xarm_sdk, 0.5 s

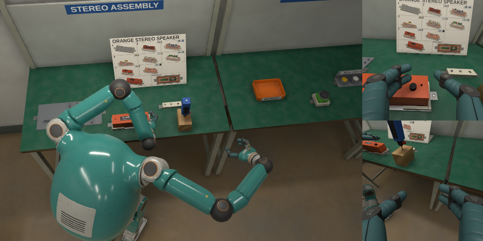R 428 -506 128, 47 66 -58, 82 -57 0, 62, tips 0 -40 145, 12 39 147, -12 39 147. L 423 -12 104, 80 50 -34, 52 -85 -1, 42, tips 0 30 145, 12 -29 146, -12 -29 146. Base. Camera -384 -491 1591, 49 17 -86, 40 -91 5
right.set_servo_cartesian([427.7, -505.9, 128.5, 179.8, -54.3, 55.2])
right.set_gripper_position(416)
right.move_thumb(0.0, -39.9, 145.2)
right.move_index(11.5, 39.0, 146.5)
right.move_middle(-11.5, 38.9, 146.5)
left.set_servo_cartesian([423.4, -12.4, 104.5, -179.1, -70.3, 30.8])
left.set_gripper_position(284)
left.move_thumb(0.0, 30.1, 145.4)
left.move_index(11.5, -29.1, 146.4)
left.move_middle(-11.5, -29.2, 146.2)
base.move(0.0, 0.0, 0.0)

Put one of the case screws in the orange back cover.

right.set_servo_cartesian([427.6, -505.9, 128.4, 179.8, -54.3, 55.2])
right.set_gripper_position(419)
right.move_thumb(0.0, -40.1, 145.2)
right.move_index(11.5, 38.9, 146.5)
right.move_middle(-11.5, 38.8, 146.5)
left.set_servo_cartesian([422.9, -12.1, 106.3, -179.0, -70.3, 30.7])
left.set_gripper_position(592)
left.move_thumb(0.0, 58.5, 149.6)
left.move_index(11.5, -55.4, 149.6)
left.move_middle(-11.5, -55.5, 149.4)
base.move(0.1, 0.0, 0.0)
